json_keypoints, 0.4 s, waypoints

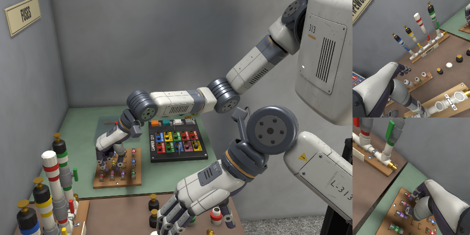R 661 -111 48, -1 0 -100, 100 -1 -1, 8, tips 15 30 124, 15 63 126, 7 43 74, -10 40 66, -21 39 60. L 472 298 203, 0 1 -100, -100 0 0, 96, tips 15 12 123, 21 -106 124, 4 -106 125, -13 -107 122, -28 -104 102. Base. Camera 557 707 629, -10 -88 -46, -99 11 0
{"right": {"points": [662.0, -110.7, 168.3, 647.0, -111.1, 48.5, 674.8, -111.4, 48.2], "thumb": [15.2, 30.3, 123.9], "index": [15.1, 63.1, 125.5], "middle": [6.7, 43.2, 73.8], "ring": [-9.8, 39.7, 65.6], "little": [-21.1, 39.4, 59.7]}, "left": {"points": [471.6, 297.0, 323.4, 413.5, 298.0, 203.4, 529.5, 298.0, 203.4], "thumb": [15.0, 12.0, 123.1], "index": [21.1, -105.7, 124.2], "middle": [4.0, -106.2, 125.3], "ring": [-12.5, -106.9, 121.5], "little": [-28.1, -104.4, 102.2]}, "base": [0.0, 0.0, 0.000]}

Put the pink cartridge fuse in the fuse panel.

{"right": {"points": [660.3, -112.7, 145.9, 646.9, -112.0, 25.8, 674.8, -112.3, 25.9], "thumb": [15.2, 30.2, 124.0], "index": [14.9, 63.2, 125.5], "middle": [6.6, 43.2, 74.0], "little": [-20.8, 39.4, 59.9]}, "left": {"points": [471.2, 296.9, 323.5, 413.2, 297.8, 203.5, 529.2, 297.9, 203.5]}, "base": [0.0, -0.1, 0.000]}
